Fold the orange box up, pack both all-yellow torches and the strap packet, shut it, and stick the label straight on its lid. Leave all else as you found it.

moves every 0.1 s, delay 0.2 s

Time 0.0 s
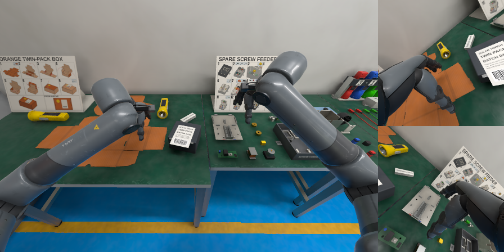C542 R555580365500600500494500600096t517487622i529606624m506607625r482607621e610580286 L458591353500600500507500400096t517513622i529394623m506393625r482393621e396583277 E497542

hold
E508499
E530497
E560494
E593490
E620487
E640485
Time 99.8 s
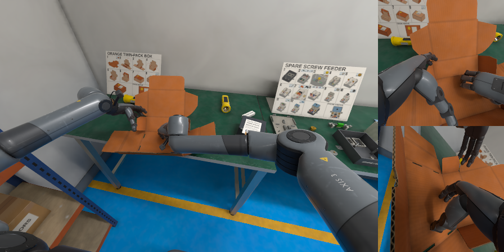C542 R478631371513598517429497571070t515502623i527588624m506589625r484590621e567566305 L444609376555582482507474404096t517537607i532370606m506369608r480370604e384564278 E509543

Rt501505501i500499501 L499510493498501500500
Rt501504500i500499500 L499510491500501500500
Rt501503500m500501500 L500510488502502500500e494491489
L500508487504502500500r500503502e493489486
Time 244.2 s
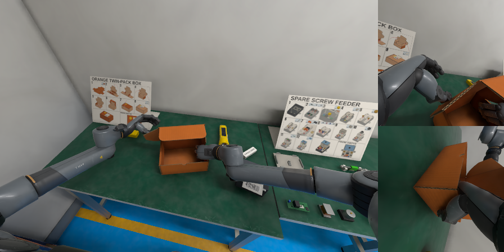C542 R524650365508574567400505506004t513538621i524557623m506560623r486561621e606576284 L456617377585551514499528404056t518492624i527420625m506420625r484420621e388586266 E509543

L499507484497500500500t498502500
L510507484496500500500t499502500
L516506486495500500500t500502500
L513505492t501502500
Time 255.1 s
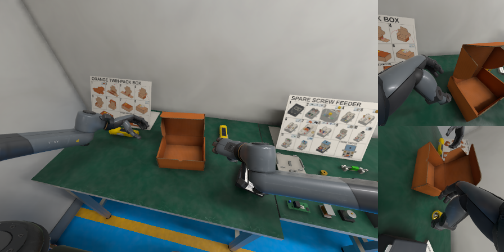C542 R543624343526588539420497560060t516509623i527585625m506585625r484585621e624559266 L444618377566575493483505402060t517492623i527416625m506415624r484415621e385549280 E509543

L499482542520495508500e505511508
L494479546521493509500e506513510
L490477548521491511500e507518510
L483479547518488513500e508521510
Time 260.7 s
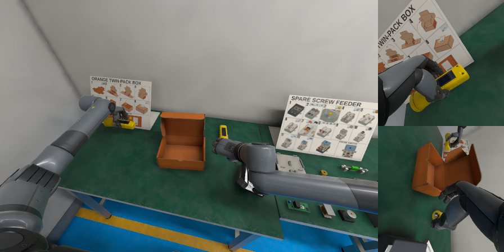C542 R543624343526588539420497560060t516509623i527585625m506585625r484585621e624559266 L405629403501600500486500401036t517481623i526428625m506428625r485428621e402586290 E509543

hold
R502500503499499500500 L503496495
R507499512499498500500 L512487483501499500500
R510498520499496500500 L522483472502499500500
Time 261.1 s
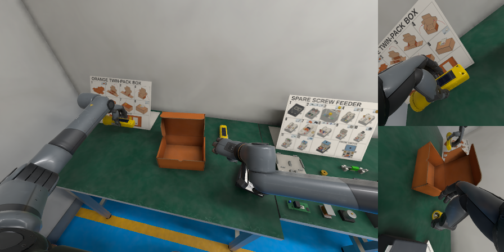C542 R543624343526588539420497560060t516509623i527585625m506585625r484585621e624558266 L405629403501600500486500401036t517481623i526428625m506428625r485428621e402586289 E509543

R511498523498495500500 L530488461502499500500
R512498523498496501500 L534496455501499500500
R511498523499496501500 L536500453501499500500
R511498524499496500500 L537499453
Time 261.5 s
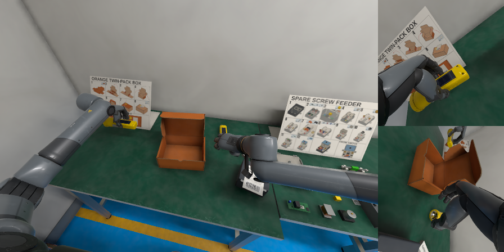C542 R547623352524589538417499556060t516509623i527585625m506585625r484585621e623554268 L416624390500600502488502401036t517481623i526428625m506428625r485428621e395590275 E509543

R512498524498495500500e494484512 L537499453501499499500
R512498523498495500500 L537500454501499499500
R511498523499496501500 L537500453501499500500
R511499523498496501500 L538500456502499500500
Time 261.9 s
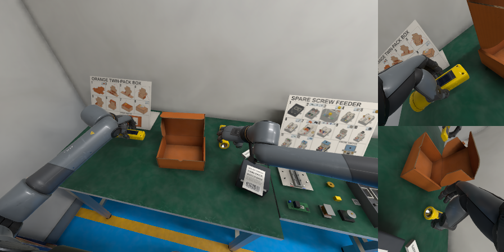C542 R552623364520590537413499549060t516509623i527585625m506585625r484585621e621549273 L434624367501600505489505401036t517481623i526428625m506428625r485428621e392595260 E509543

R512498523498496500500 L541500463502499499500
R511498524498496500500 L545501473502500499500
R512499524498495500500 L550501486504500499500t501476494
R512498524499495500500 L554502497505499499500e522519522
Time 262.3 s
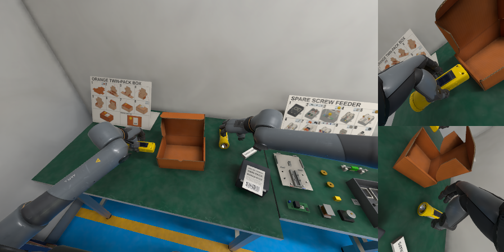C542 R557622373518591536410500544060t516509623i527585625m506585625r484585621e616543280 L449624353501600508491508401036t517481623i526428625m506428625r485428621e395600253 E509543

R511498524499496500500e488502514 L557503503505499499500
R508500523498495500500e487508515 L558502506505499499500
R504501522499494500500 L558501507506499499500
R499504521499492500500 L554503509508499499500
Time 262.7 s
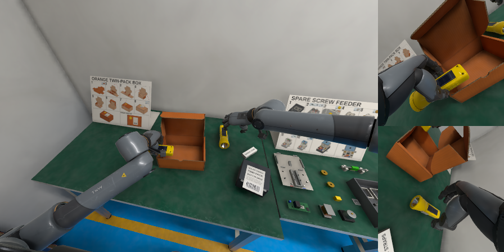C542 R561621383515592536407500538060t516509623i527585625m506585625r484585621e610543285 L473625352502599516492516402036t517481623i526428625m506428625r485428621e407608264 E509543

R493506520499490500500 L542508515510500499500
R489508519500490500500 L528514521512500499500
R488509518500490500500 L513522525514500498500
R489511515500491500500 L504529525514500498500e502502496
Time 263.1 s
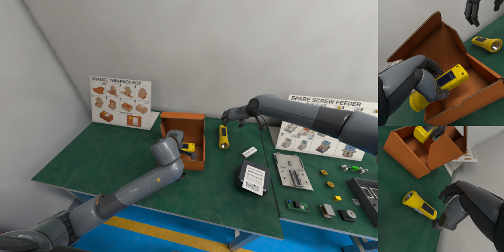C542 R559623393510593536403500526060t516509623i527585625m506585625r484585621e602552293 L494628358502596529494529404036t517481623i526428625m506428625r485428621e420613272 E509543

R492514510501494500500 L500533521511501499500e501502497
R496516506501496500500 L499531516507501499500e503503497
R499518503 L500527510503500499500e505503498
R500519501 L499520506e504502499
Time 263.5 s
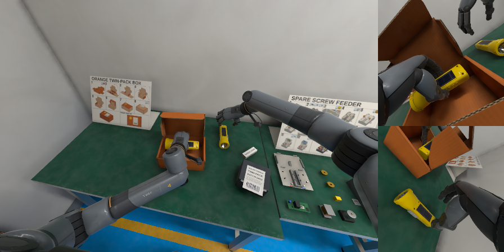C542 R556629398505593537401500514060t516509623i527585625m506585625r484585621e593559298 L497640369503589545494545411036t517481623i526428625m506428625r485428621e422615271 E509543

R500520499 L498514503e502501499
R500516500 L498509501e501501499
hold
R500502500
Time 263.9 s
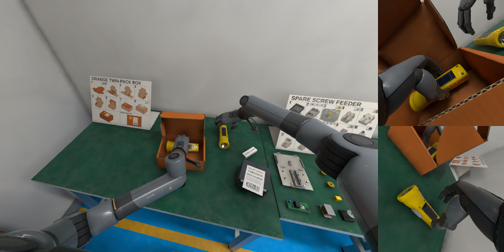C542 R555638399505593537401500513060t516509623i527585625m506585625r484585621e589564299 L497648371504588547494547412036t517481623i526428625m506428625r485428621e423615271 E509543

hold
hold
hold
R500514504504501500500 L500500500
R501528507507501499500 L500501500
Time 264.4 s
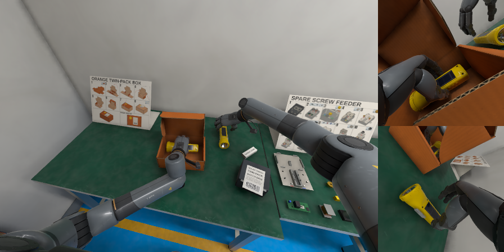C542 R555639399505593537401500513060t516509623i527585625m506585625r484585621e589565299 L497648371504588547494547412036t517481623i526428625m506428625r485428621e423615271 E509543

R501532505505500499500
R500526502t501504500i500498500m500497500r500497500 L500502499t501482496i499510498m500505498r500503499
R500515500t501507500i500496500m500495500r500495500 L500501499t500494499i500503499m500502499r500501500
Rm500495500 Lt500501500i500499500m500499500r500499500
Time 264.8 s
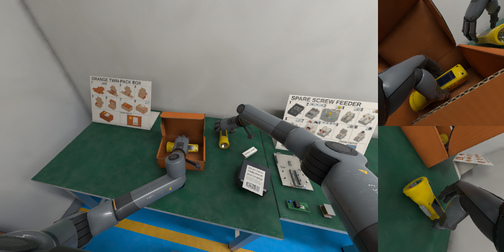C542 R556650401506590543401500514060t516509623i527585625m506585625r484585621e582572299 L497649371504588547494547412036t517481623i526428625m506428625r485428621e423615271 E509543

Rt500505500i500496500m500495500r500495500 Lt500501500r500498500
Rt500504500i500495500m500495500r500495500 Lt500501500i500498500m500498500r500498500
R500500500i500495500m500495500r500495500 Lt500501500i500497500m500497500r500497500
Rt500503500i500495500m500495500r500495500 Lt500504500i500495500m500495500r499494500
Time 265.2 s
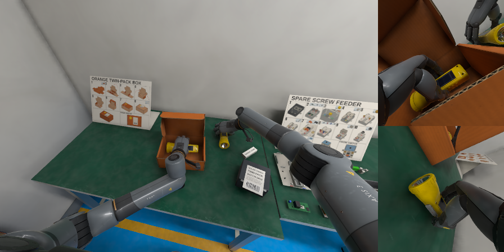C542 R556652401506590543401500514047t517516623i527580625m506579625r485579621e580573299 L497649371504588547494547412040t517483624i526427625m506427625r485427621e424615271 E509543

Rt500503500i499494500m500495500r500495500 Lt500503500r500495500
Rt500499500i499494500m500499500r500495500 Lt500501500
Ri500499500m500499500r500495500
Rt500509499i500496499m500498499r500496500 Lm500499500
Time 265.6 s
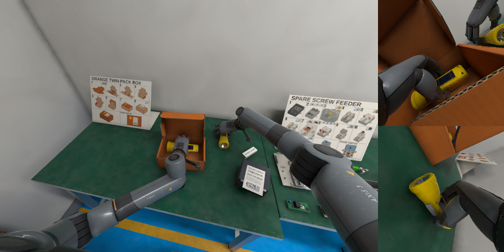C542 R556652401506590543401500514040t517517624i526574625m506574625r485572621e580573299 L497649371504588547494547412048t517486624i526422625m506422625r485421621e424615271 E509543

Rt501520497i499492498m500495499r500497500
Rt502526494i499488497m500493498r500497499 L500499499
R500497500t502523495 L499491497
R500494499t502524494i499486497m500491498r500496499 L499482494
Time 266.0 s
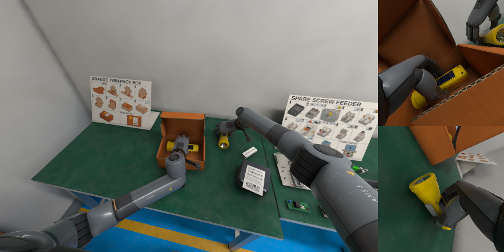C542 R556652401506590543401500514037t517520623i526573625m506573625r485570621e580573299 L497649371504588547494547412048t517486624i526422625m506421625r485421621e424615271 E509543

R500492499t501516497i499489498m500493499r500498500 L499476490498500500500
R500493499e505493501 L498472486495500501500e493496502
R500492500m500494498 L495465479488500502500e491493506
R500490501t502519496i499488498m500493498r500497499 L491462471481502502500e490492508
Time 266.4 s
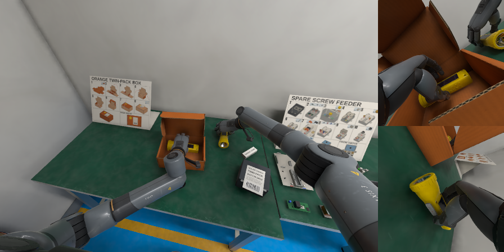C542 R555650401506590543401500514037t517520624i526573625m506572625r485570621e583571299 L496639367503590544494544410048t517486624i526422625m506421625r485421621e421615270 E509543

R500488500t502522495i499487497m500492497 L480468465478505502500e483490502
R500485499t502524494i499486496 L468478464478506502500
R500482499 L454485473484506501500
R499481499i499486497 L444490484489504500500t500499500r500502500
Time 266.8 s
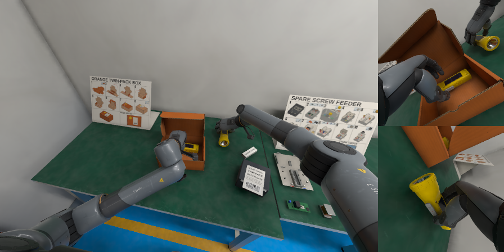C542 R556646401506590543401500514036t517520624i526573625m506572625r485569621e586568298 L490627354503598519489519402048t517486624i526422625m506421625r485421621e413610270 E509543

R500480500 L439491494493502499500t500495500i500503500m500502500
R500480500 L439491500495501497500t500498500i500501500
R500480500 L440489505496501496500t500494500i500503500
R501480500 L440487509496500496500t500501500i500499500
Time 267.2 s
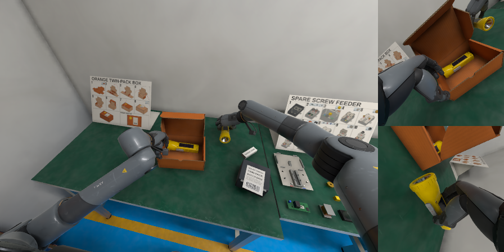C542 R556637401506590543401500514036t517520624i526573625m506572625r485569621e591564298 L466622347505600504484505401044t517483624i526423625m506422625r485422621e399603257 E509543

R501481500 L440487511497499496500
R500482500 L444487511498499496500i500499500
R500489500e503491499 L465492507499499497500
R500496499 L488497502
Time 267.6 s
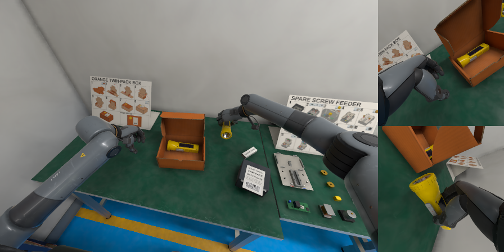C542 R556629401506590543401500514036t517520624i526573625m506572625r485569621e594559297 L440617351512599499484501401044t517483624i526423625m506423625r485423621e391596249 E509543

hold
hold
hold
hold
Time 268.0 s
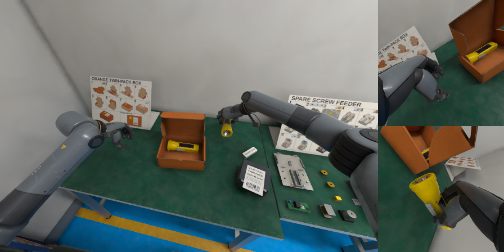C542 R556627401506590543401500514036t517520624i526573625m506572625r485569621e594558297 L434615352514599498484501401044t517484624i526423625m506423625r485423621e391596249 E509543

hold
R499499500
hold
hold
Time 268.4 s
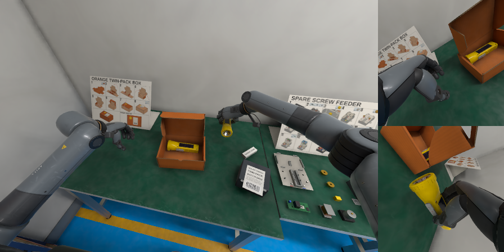C542 R556627401506590543401500514036t517520624i526573625m506572625r485569621e594558297 L434615352514599498485501401044t517484624i526423625m506423625r485423621e391596249 E509543

hold
R508488487500507499500
R514479474500513499500
R513484467500514500500
R507494467500514501500e522464480 L501499498500500500500
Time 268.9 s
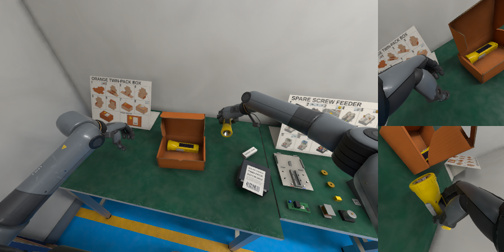C542 R559622396511590543403501523036t517520624i526573625m506572625r485569621e603551292 L434616352514599498485500401044t517484624i526423625m506423625r485423621e391596248 E509543

R503500469500514501500e515467483
R498501471500512501500e516486482
R491502472500510502500e519511481 L499500501
R488502473500510502500e520525479
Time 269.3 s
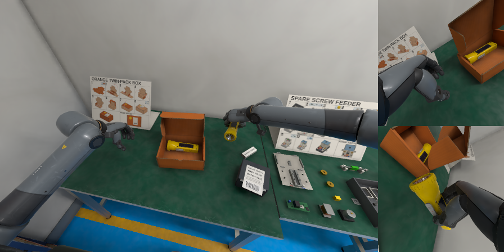C542 R561621384518590541408500540036t517520624i526573625m506572625r485569620e612539284 L434616352514599498485500401044t517484624i526423625m506423625r485423621e391596249 E509543

R489501475501510501500 Le499500501
R487502471501512501500
R481501460501516502500
R476504451502519502500
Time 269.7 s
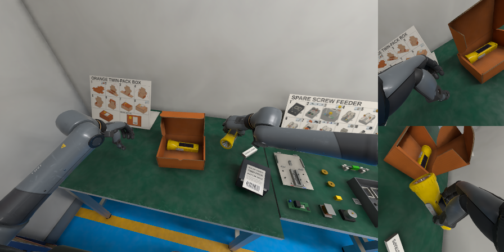C542 R556622370523590537417498556036t517520624i526573625m506572625r485569620e619549275 L434615352514599498484500401044t517484624i526423625m506423625r485423621e391595249 E509543

R474502452502521502500
R470502459501521502500
R463503473500522501500
R456504490498523499500e463527541
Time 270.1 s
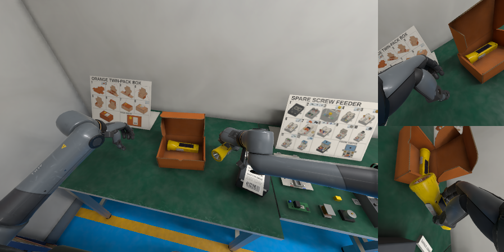C542 R547623352530590532435495576036t517520624i526573625m506572625r485569620e621561272 L434615352514599498485500401044t517484624i526423625m506423625r485423621e391595249 E509543

R448504505497523499500e445524552
R443504514496523498500e431522552
R442504517495523498500e423515546
R442503518495522498500e420505537
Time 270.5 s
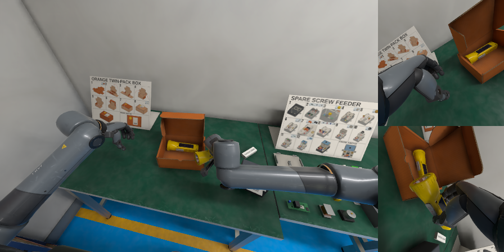C542 R524626349540590515469498595036t517520624i526573625m506572625r485569620e598573290 L434616352514599498485500401044t517484624i526423625m506423625r485423621e391595249 E509543

R444505518496521499500e420504525
R453511516496518499500e429505512
R471523513495512499500e450507502
R487532510496506500500e470509497
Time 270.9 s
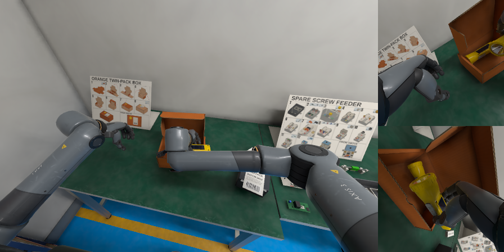C542 R503628355543590496498505600036t517520624i526573625m506572625r485569620e565575301 L434615352514599498485500401044t517484624i526423625m506423625r485423621e391595249 E509543

R497536506e485511495
R501534504499499501500
R501528502
R500522500
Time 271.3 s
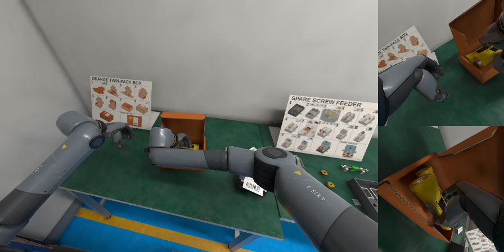C542 R497642358543589488507510599036t517520624i526573625m506572625r485569620e555580299 L434616352514599498485500401044t517484624i526423625m506423625r485423621e391595249 E509543

R500515500
R500509500500500500500
hold
R500500500
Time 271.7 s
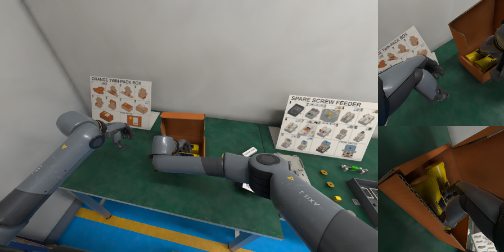C542 R498651358543589487507511599036t517520624i526573625m506572625r485569620e553583298 L434616352514599498485500401044t517484624i526423625m506423625r485423621e391595249 E509543

hold
hold
R500501500500501500500
R499502501500503500500t501518496i499490498m500494499r500498500
Rt500506499i500496499m500498499r500499500
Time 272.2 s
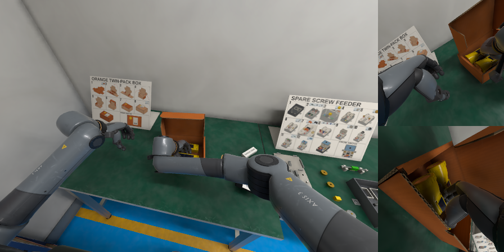C542 R497651358543589487507511599036t517520624i526573625m506572625r485569620e553583298 L434616352514599498485500401044t517484624i526423625m506423625r485423621e391595249 E509543

Rt500499500i500501500m500501500r500501500
Rt500499500i500501500m500501500r500501500
Rt500499500i500502500m500502500r500502500
Rt500498500i500502500m500503500r500503500
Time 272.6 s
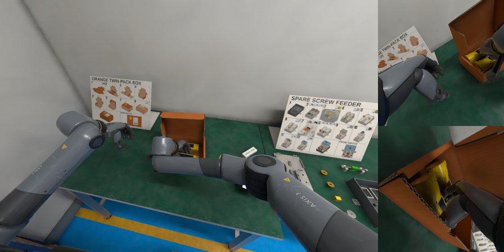C542 R497652358543589486509511599040t517517624i526574625m506573625r485570621e551583298 L434616352514599498485500401044t517484624i526423625m506423625r485423621e391595249 E509543

Rt500496500i500505500m500506500r499507500
Rm500506500r499507500
Ri500502500
Rm500503500
R500497499
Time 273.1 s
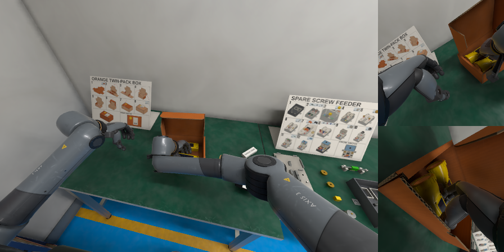C542 R497652358543589486509511599048t517514624i526579625m506579625r485577621e552583297 L434616352514599498485500401044t517484624i526423625m506423625r485423621e391595249 E509543

R500486499
R500475499m500500499
R501470498501500502500t500501500m500498500
R501471497502499505500e519490506
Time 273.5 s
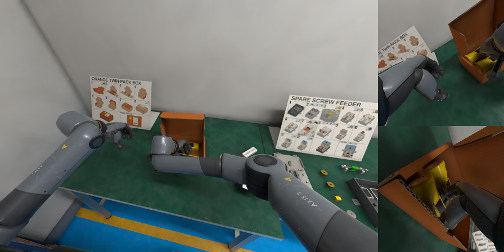C542 R497647358543589486509511599050t517514624i526578625m506581625r485578621e553582298 L434616352514599498485500401044t517484624i526423625m506423625r485423621e391595249 E509543

R502472494505498510500
R502474490508498515500t500501500
R503476485510498520500
R505477482511497522500
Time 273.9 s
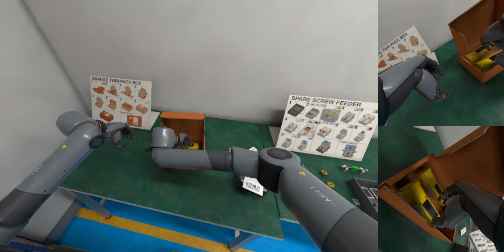C542 R497635356532594493506506600048t517514624i526578625m506579625r485578621e566579300 L434616352514599498485500401044t517484624i526423625m506423625r485423621e391595249 E509543

R515481480510495519500
R528487479507493514500m500499500e556501476
R542492482503492507500
R553496485499491502500
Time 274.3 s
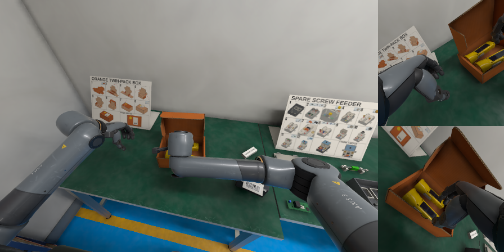C542 R501626349504600509500491600047t517515624i526578625m506579625r485578621e589582292 L434615352514599498485500401044t517484624i526423625m506423625r485423621e391595249 E509543

R558499490497491500500
R559501496497491499500e549475462
R558502504498490499500e541470464
R556502511498490499500e533469467
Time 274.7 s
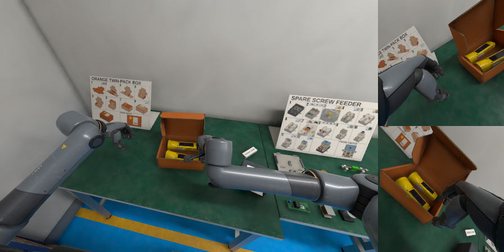C542 R523624344499600508487492599047t517515624i526578625m506578625r485578621e613575276 L434615352514599498485500401044t517484624i526423625m506423625r485423621e391595249 E509543

R554504518497490499500
R554506525497489499500
R553506528498489500500
R552506529498489500500
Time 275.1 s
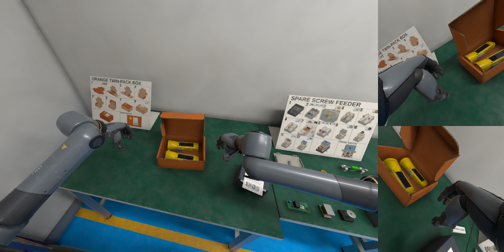C542 R548626350499600505471495596047t517515624i526578625m506578625r485578621e624563265 L434616352514599498485501401044t517484624i526423625m506423625r485423621e391595249 E509543

R553506529498489499500
R551506528498489499500
R544512524498490499500
R534518519499492499500
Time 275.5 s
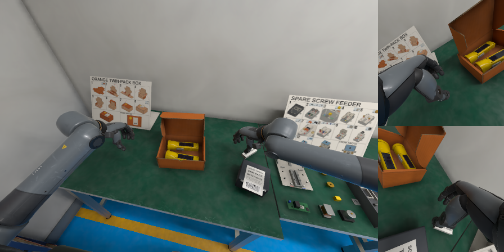C542 R571628362499600501455498589047t517515624i526578625m506578625r485578621e625555266 L434616352514599498485501401044t517484624i526423625m506423625r485423621e391595249 E509543

R520529510
R508535504
R502525500500499499500
hold
